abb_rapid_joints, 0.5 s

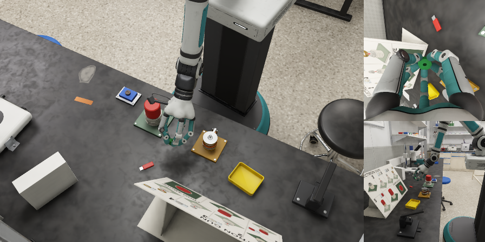R joints -16 38 128 -1 -25 -135, 588 157 128, 62 19 -76, -72 52 -46, 26, tips 0 -21 146, 21 -6 146, 13 18 146, -12 16 147, -19 -6 146. Torso joints 728. Base. Camera 1033 536 1153, -43 -33 -84, -60 80 -1
MoveAbsJ [-16.3,37.5,127.6,-0.8,-25.5,-135.0], vmax, fine, tool0;
g_MoveTo 25.9;
Set_thumb [0.0,-20.8,146.5];
Set_index [20.8,-6.4,146.3];
Set_middle [12.7,18.0,146.2];
Set_ring [-12.0,16.1,146.6];
Set_little [-18.6,-6.0,146.1];
Set_torso [728.4];
Set_base [0.0,0.0,0.0];

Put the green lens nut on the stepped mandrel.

MoveAbsJ [-24.6,34.3,118.6,1.2,15.8,-161.4], vmax, fine, tool0;
g_MoveTo 11.4;
Set_thumb [0.0,-7.7,139.8];
Set_index [2.1,-1.9,135.5];
Set_middle [1.5,2.7,136.7];
Set_ring [0.5,1.9,135.8];
Set_little [-2.0,-0.5,136.8];
Set_base [0.0,0.1,0.0];
